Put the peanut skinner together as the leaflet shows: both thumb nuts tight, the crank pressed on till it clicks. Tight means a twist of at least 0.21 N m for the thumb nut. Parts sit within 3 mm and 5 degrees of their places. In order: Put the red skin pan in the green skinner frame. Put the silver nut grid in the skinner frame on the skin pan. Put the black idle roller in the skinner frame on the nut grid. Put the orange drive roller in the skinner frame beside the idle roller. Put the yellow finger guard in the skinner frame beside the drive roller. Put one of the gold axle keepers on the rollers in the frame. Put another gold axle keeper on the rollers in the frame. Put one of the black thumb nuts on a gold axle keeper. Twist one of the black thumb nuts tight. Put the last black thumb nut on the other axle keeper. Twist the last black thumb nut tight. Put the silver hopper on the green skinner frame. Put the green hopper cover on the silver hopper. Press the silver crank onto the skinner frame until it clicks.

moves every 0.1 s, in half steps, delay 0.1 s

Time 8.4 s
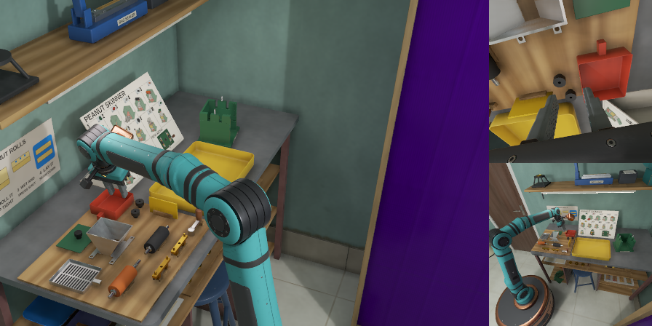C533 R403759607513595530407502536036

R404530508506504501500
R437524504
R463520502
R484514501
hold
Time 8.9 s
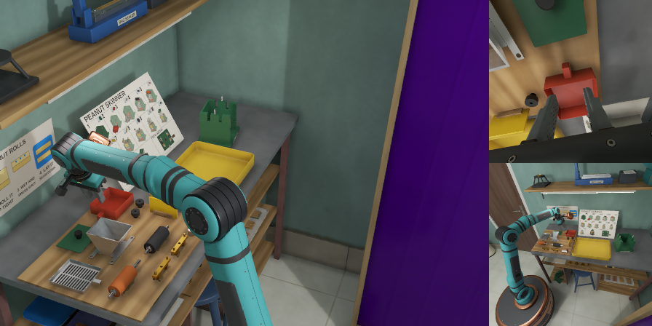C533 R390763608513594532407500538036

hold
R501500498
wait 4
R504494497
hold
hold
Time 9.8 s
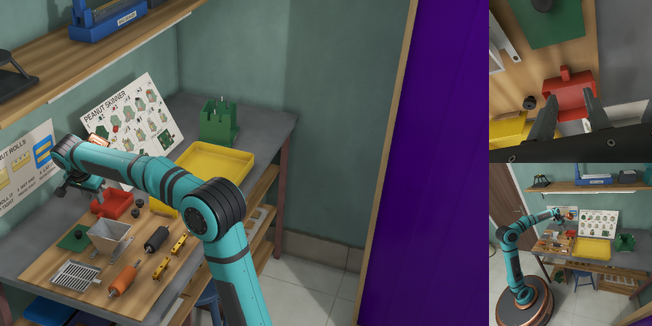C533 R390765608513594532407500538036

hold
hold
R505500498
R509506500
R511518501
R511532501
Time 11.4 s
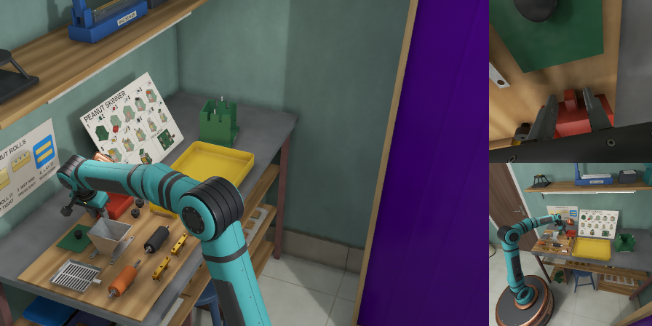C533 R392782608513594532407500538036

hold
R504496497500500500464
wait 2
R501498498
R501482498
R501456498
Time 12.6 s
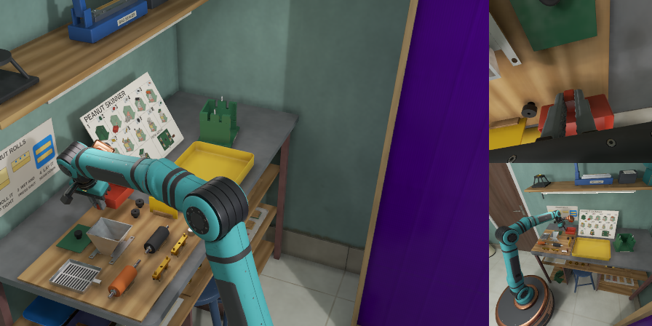C533 R393769609512594531406500535013

R621450536489450499500
R646478544487440498500
R662496548488432501500
R672506550490428502500
R673510551492426503500
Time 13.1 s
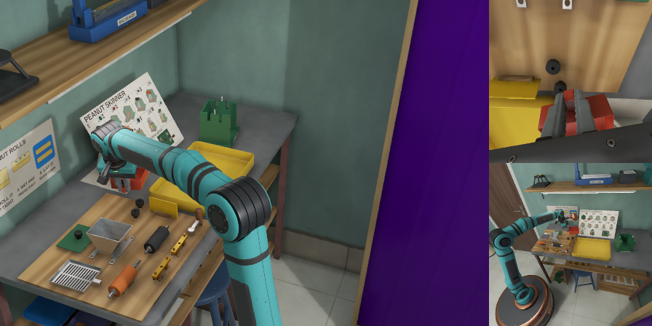C533 R415759616504596527400503504013

R675510552494426504500
R675510552495426502500
R677510553498426504500
R677510553500426504500
R678512551502424505500
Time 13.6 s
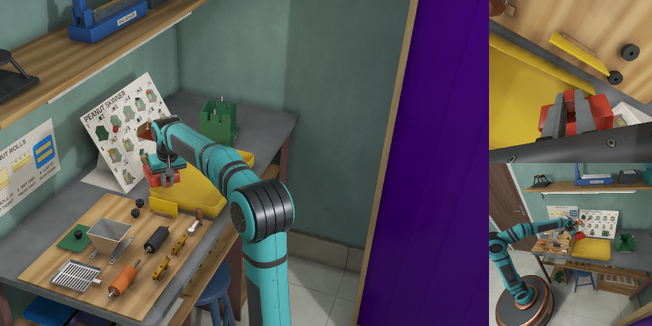C533 R447762627490597520410500457013

R678512551504424506500
R677510553505424507500
R675510552506426510500
R669510551506428510500
R658510546509434509500
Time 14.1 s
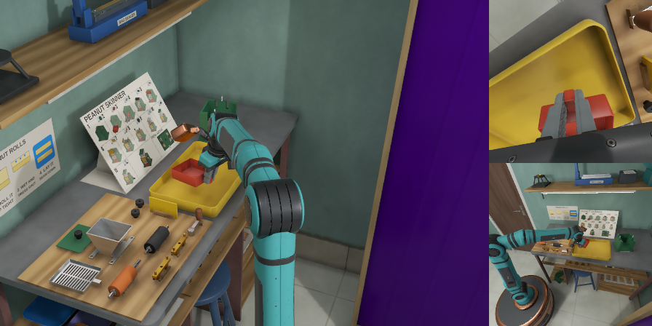C533 R480764638477596514442498419013

R637510540507444508500
R610506531508454506500
R579504522506468505500
R549502514504480502500
R526500506502490501500
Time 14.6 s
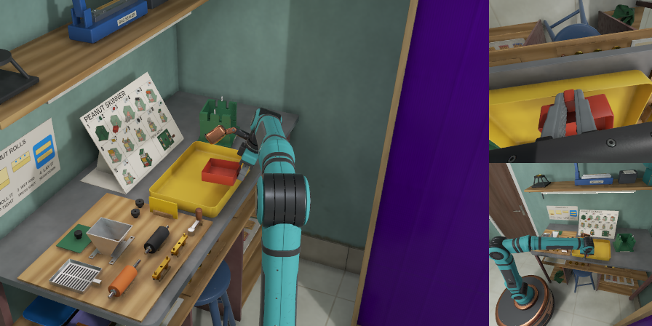C533 R506767647467594508476500403013

hold
hold
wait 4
R498496499
hold
hold
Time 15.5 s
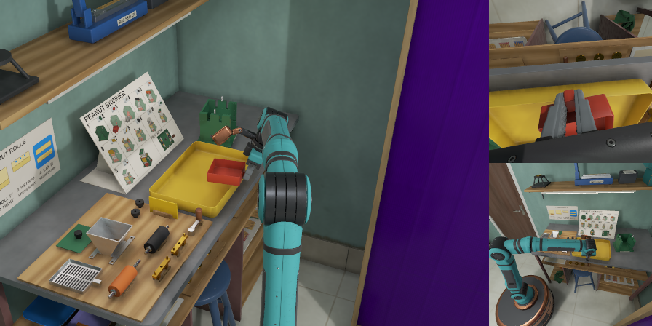C533 R508767648467594507479500402013

R499498497 B502499500
B509497500
B519495500
B530492500
B540489500
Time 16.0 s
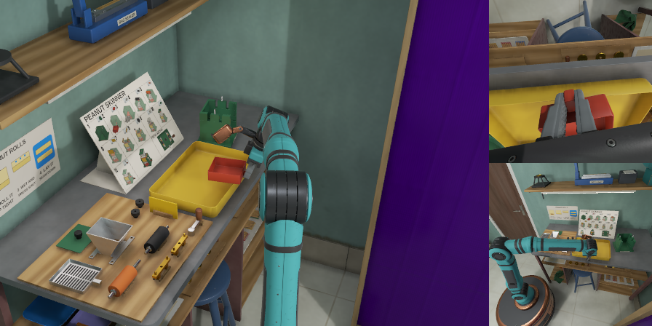C533 R509767651467594507479500402013

B548487500
B555485500
B561484500
B566482500
B569481500
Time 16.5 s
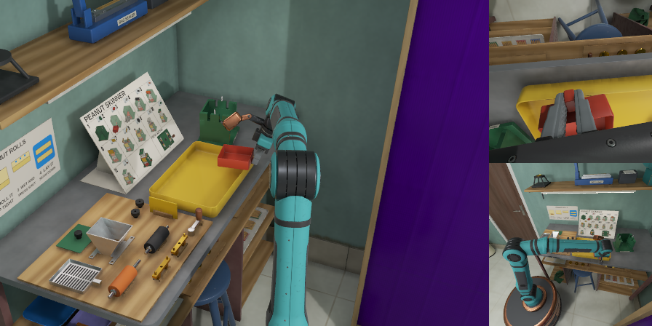C533 R517767675467594507479500402013

B570481500
B569481499
B567482499
B563483500
B557484500
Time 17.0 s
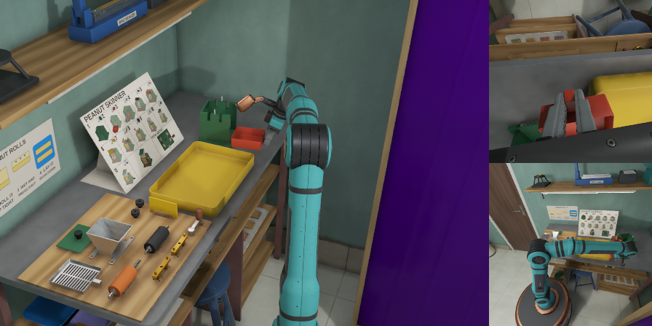C533 R528767710467594507479500402013

B550486500
B542488500
B533491500
B523494500
B512497500
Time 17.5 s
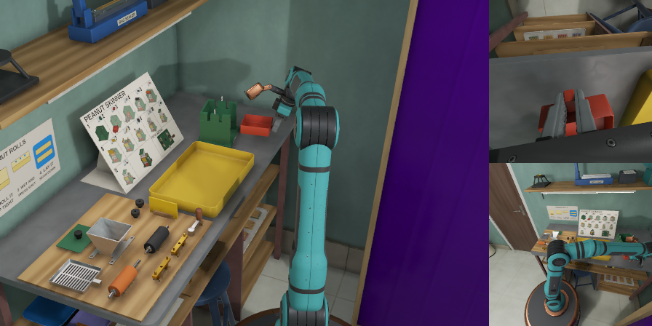C533 R536767733467594507479500402013

hold
hold
hold
hold
R493512501
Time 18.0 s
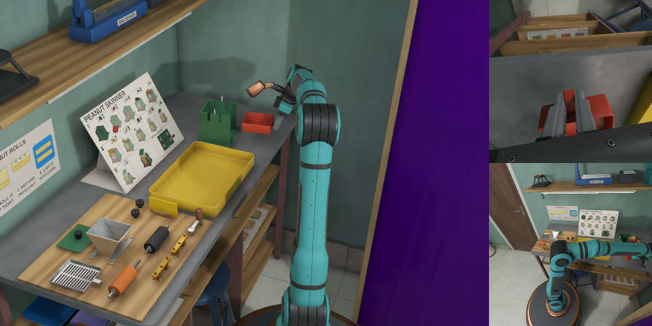C533 R537767736467594507479500402013

R486528502
R473546504
R468558506
R465558507
R466548505501498503500
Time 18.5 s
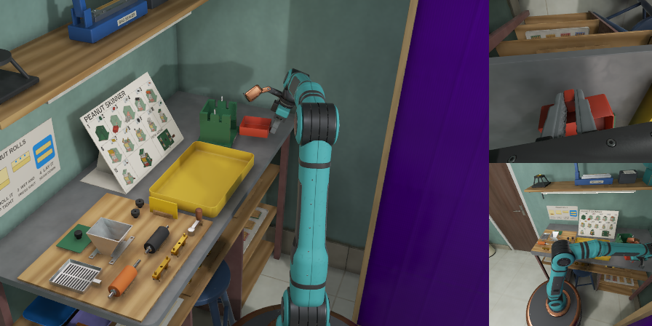C533 R534773737467594507479500402013

R470532505
R476518504
R483508503
R488502501
hold
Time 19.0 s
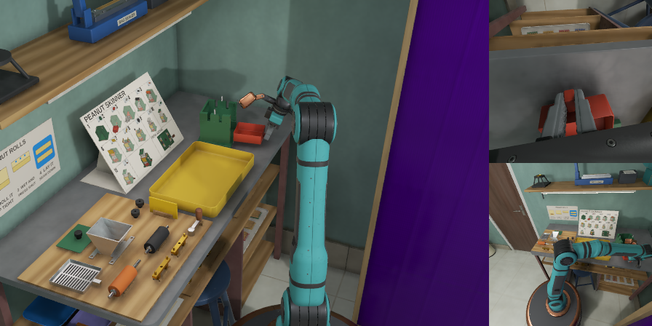C533 R528780738466594507480500402013

hold
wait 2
R498498499
R497500501
R492500503501500498500
R487500504
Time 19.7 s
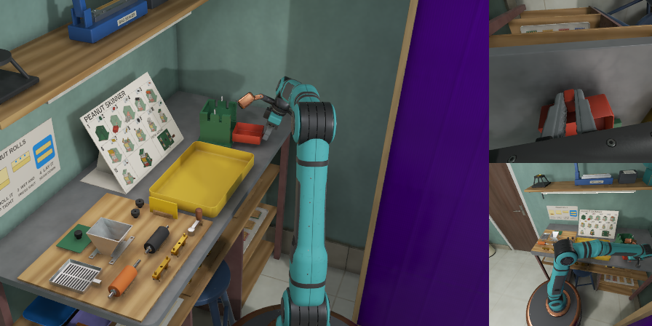C533 R527780738466594507480500402013

R483500503
R483498503
R488498501
hold
hold
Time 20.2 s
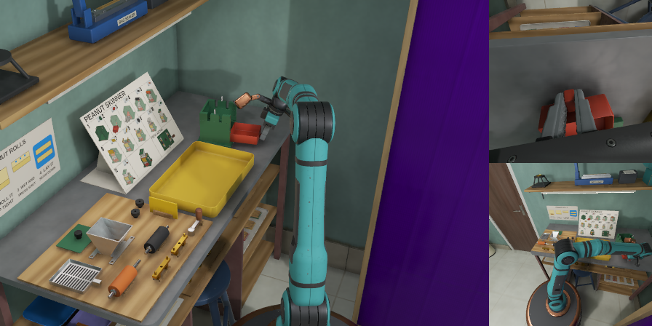C533 R525780739467594507480500402013

hold
R486498502
R468498506
R440498512
R419498518
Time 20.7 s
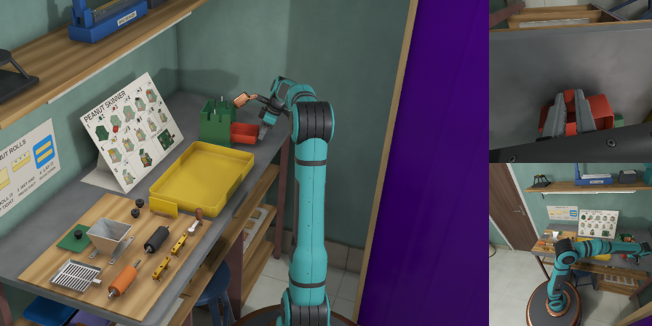C533 R521780740466594507480500402013

R407498520
R402498520
R412498519
R426500514
R445498511
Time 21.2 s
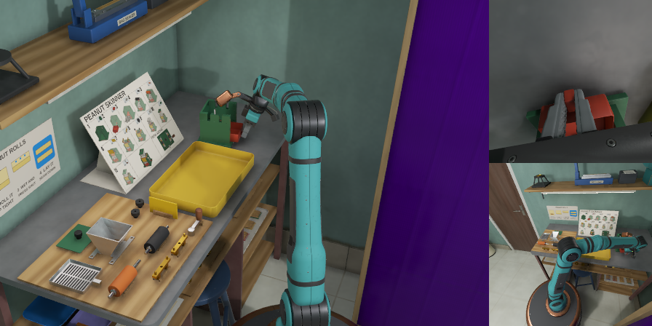C533 R505780743466594507480500402013

R461500507
R476500504
R486500502
R493500501
hold
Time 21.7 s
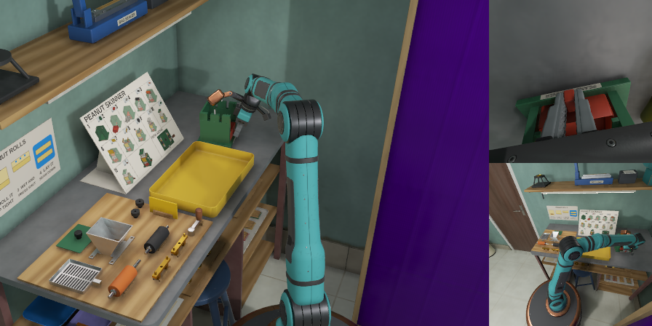C533 R498780745466594507480500402013

hold
R497500501500500500517
hold
hold
hold
R504488497
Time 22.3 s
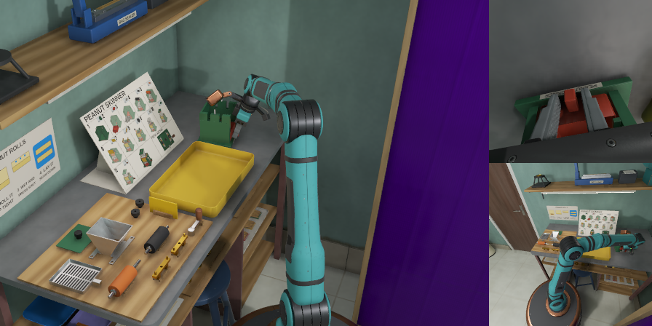C533 R498781745466594507480500402030

R506476496
R510460489
R511444479
R508438457
R503442432
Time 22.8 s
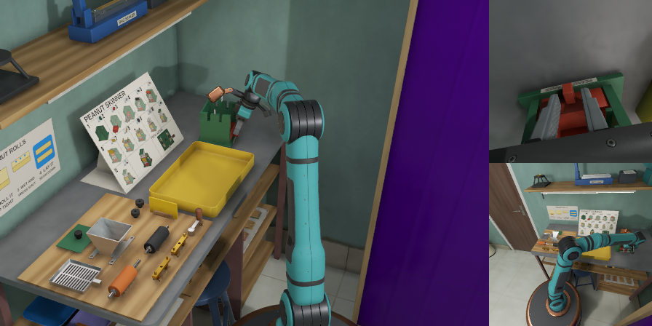C533 R499775743466594507480500402030

R493452398500502500500
R483466368
R475478344500504500506
R470486328
R467490320
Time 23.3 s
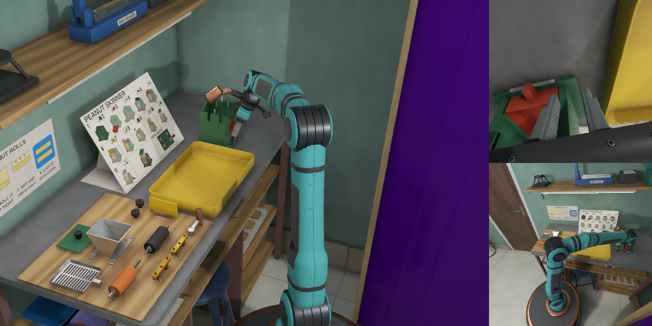C533 R496768719467594508478501402036

R468492318500502500500
R466492317498502499500
R468492318498504499500
R466492317
R467492316
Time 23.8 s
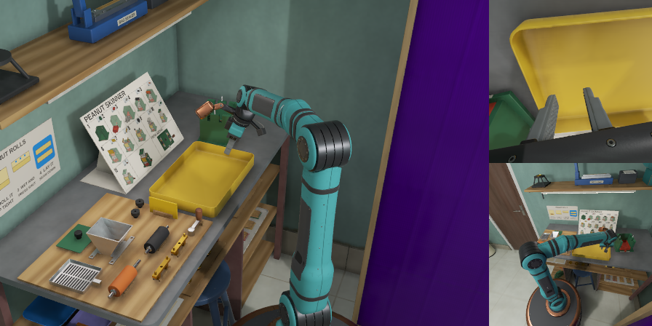C533 R491767688467594509476501403036

R466492317499502502500
R466492317499502502500
R465492319499504502500
R460492321
R451492325
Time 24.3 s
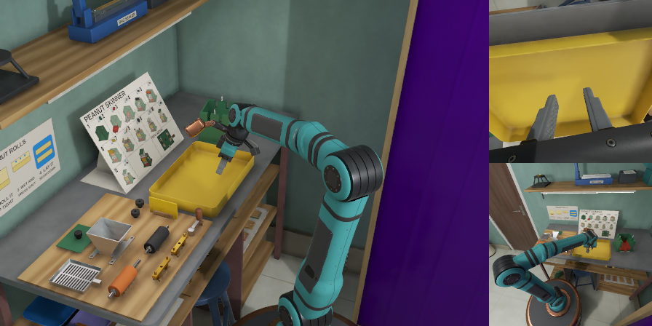C533 R485766654467594509474501403036

R440492334500502500500
R426492344
R416492355499502502500
R407492364497502501500
R402492370
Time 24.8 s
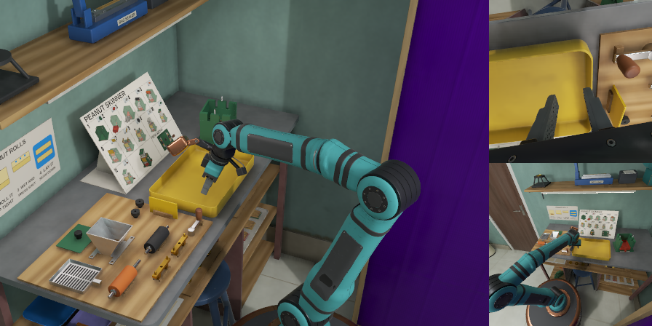C533 R474765624468594511473501404036

R398494373497502501500
R396494374499502502500
R393494370499502502500
R390492367499502502500
R384492361
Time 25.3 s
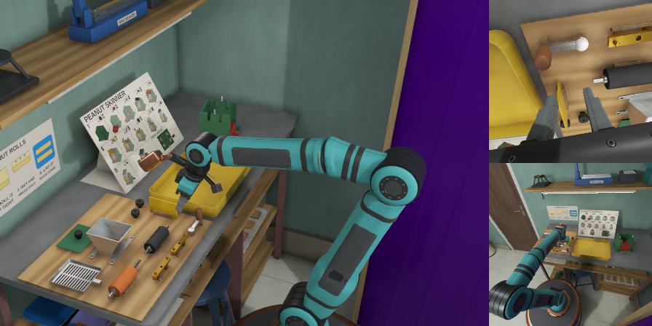C533 R456764600468594511471501404036

R381492358499502502500
R378494356
R379494354497502501500
R379492354497502501500
R380492352497504501500
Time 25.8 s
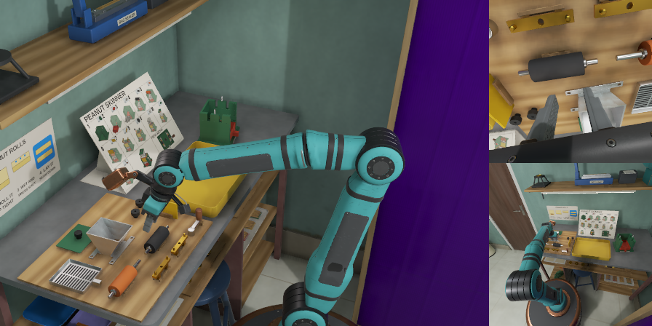C533 R434763573468594512469501405036

R380494352
R383498358
R390504367499502502500
R405518385
R424534406
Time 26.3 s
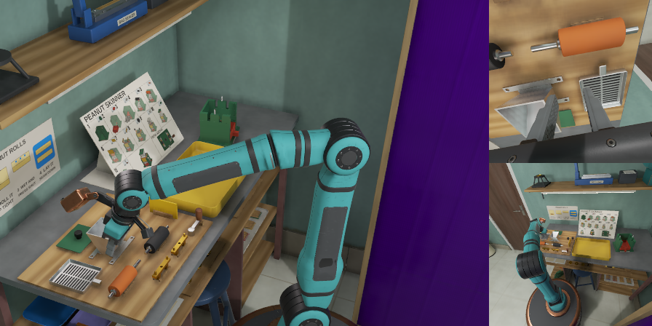C533 R413763547468594512468501405036

R446552433
R467566459
R484568479
R494558490
R497538496
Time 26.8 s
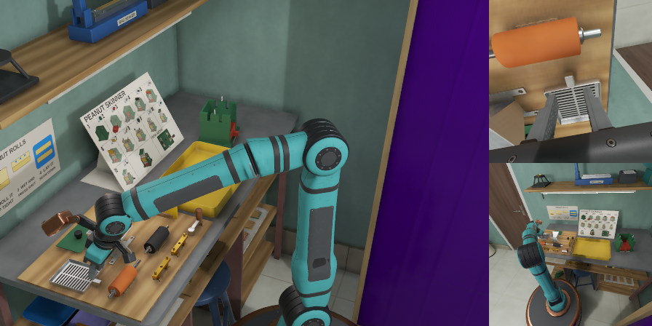C533 R405773536468594512467501406036

R501520498
hold
hold
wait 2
R501502498
R503504499
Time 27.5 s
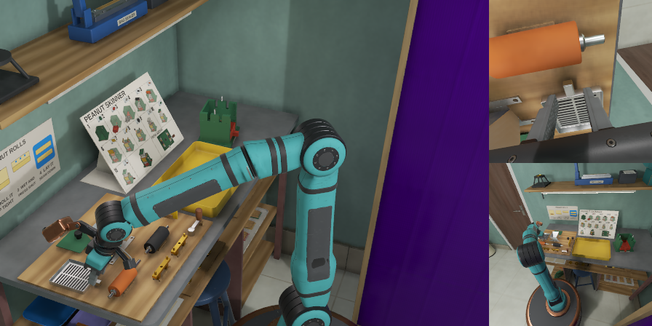C533 R405777536468594512467501405036

R503510499500502500500
R502516501
R502520501
R502522501
R503520499
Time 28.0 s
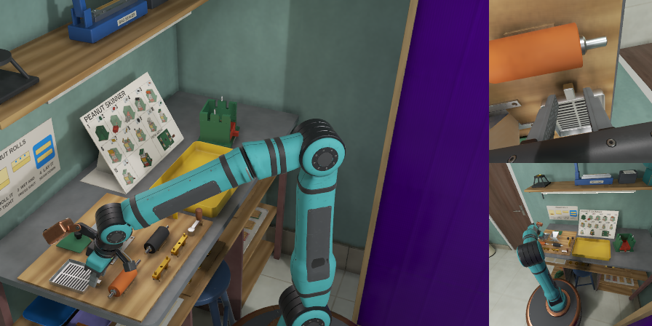C533 R405780536468594512467500406036

R503514499
R501508498
hold
R501500498
hold
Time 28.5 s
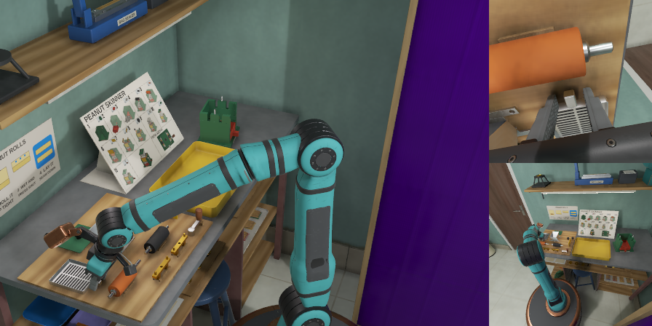C533 R405783536468594512467500406036

hold
hold
hold
R504498500
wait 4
R500498500499500502464
hold
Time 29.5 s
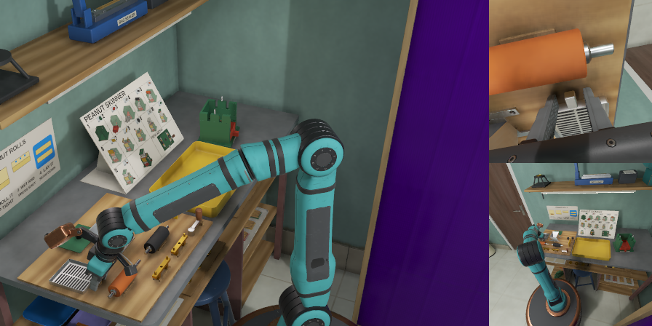C533 R405783536468594512467500406036

hold
R503498499500500500500
R503484499
R503458499
R501416498
R501374498
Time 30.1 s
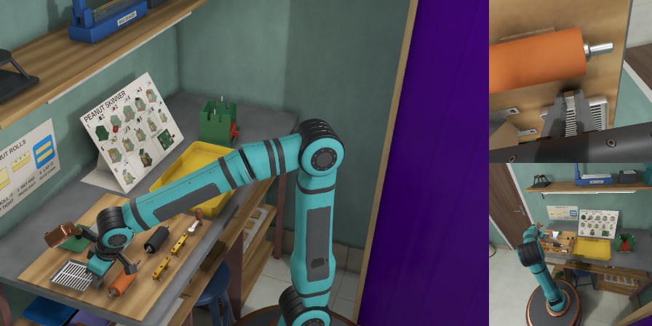C533 R405781536468594511467500406013

R501342498
R503324499
R504320502
R508326506
R521342517
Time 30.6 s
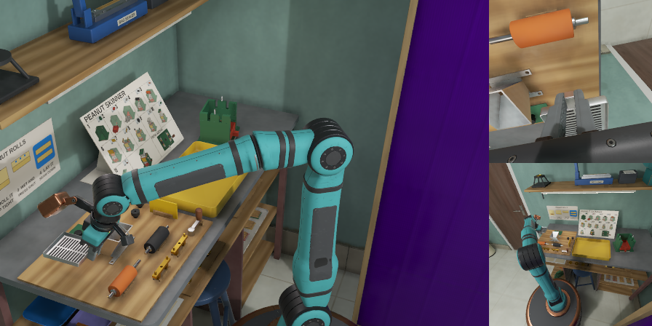C533 R405754536468594511467500406013

R538368535
R562402556500498500500
R583438580
R604468599
R620492614502498501500
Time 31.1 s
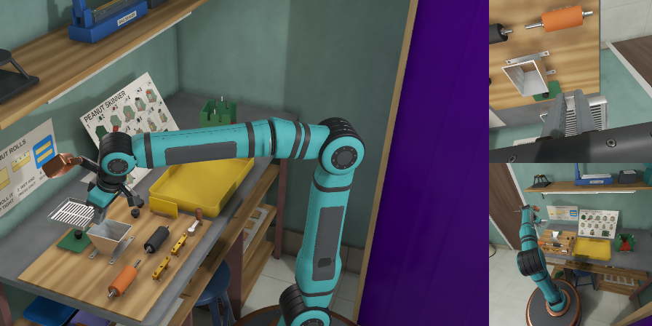C533 R412730543468594511467500406013

R628504620
R630510624502498501500
R632512625
R632514625500498500500
R632514625
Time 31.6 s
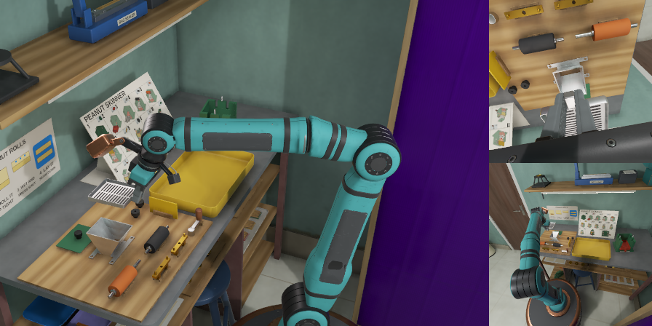C533 R437731569467594510469499405013

R629512623503496499500
R626512619
R620512614
R615512609503498499500
R609512604
